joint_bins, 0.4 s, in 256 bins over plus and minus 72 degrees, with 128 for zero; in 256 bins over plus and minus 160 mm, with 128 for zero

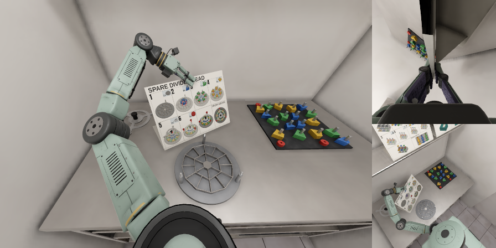R joints -44 94 61 64 50 93 18, 820 -39 249, 0 -80 -60, 77 38 -51, 3. Torso joints 594. Base. Camera 239 -2 508, 73 -2 -68, -2 -100 0

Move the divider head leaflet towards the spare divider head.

128 128 128 128 128 128 128 35 128 128 128 128
